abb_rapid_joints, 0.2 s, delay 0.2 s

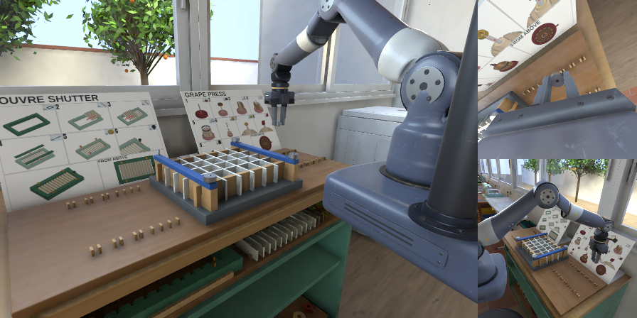R joints 5 61 48 -1 71 -4, 671 -51 148, 0 -1 -100, -1 -100 1, 26. Torso joints 513. Base. Camera -229 542 317, 87 -40 -29, -42 -91 2
MoveAbsJ [4.6,61.2,47.9,-0.5,71.1,-3.9], vmax, fine, tool0;
g_MoveTo 26.3;
Set_torso [512.8];
Set_base [0.0,0.0,0.0];

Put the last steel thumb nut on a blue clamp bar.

MoveAbsJ [-4.6,55.7,58.0,-0.2,66.3,-27.8], vmax, fine, tool0;
g_MoveTo 0.3;
